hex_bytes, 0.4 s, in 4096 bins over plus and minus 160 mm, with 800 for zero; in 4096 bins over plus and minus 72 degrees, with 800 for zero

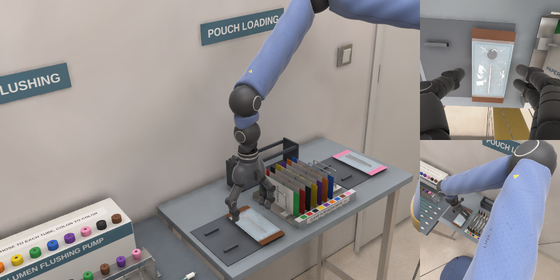R 76 792 1119, 1 100 -1, 83 -1 56, 93, tips 0 -59 177, 15 57 178, -15 58 178. Base. Camera 859, -3 44 90, 100 6 0

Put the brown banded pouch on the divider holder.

7E680182780080580061F800800800800800800800800800800800800
